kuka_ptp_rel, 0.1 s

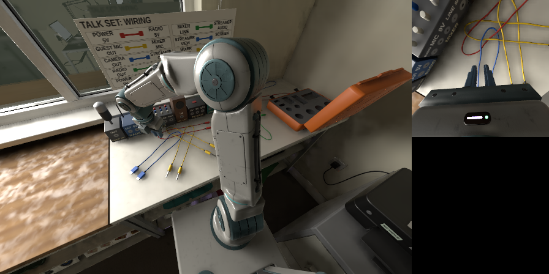R joints 4 16 42 109 -27 59 90, 469 198 82, 16 -14 -98, -64 -77 0, 16. Torso joints 319. Base. Camera -3 126 548, 62 -21 -75, -32 -95 0

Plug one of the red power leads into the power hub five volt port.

PTP_REL {A1 0.61, A2 0.62, A3 -0.37, A4 -0.91, A5 2.05, A6 0.36, A7 0.87}
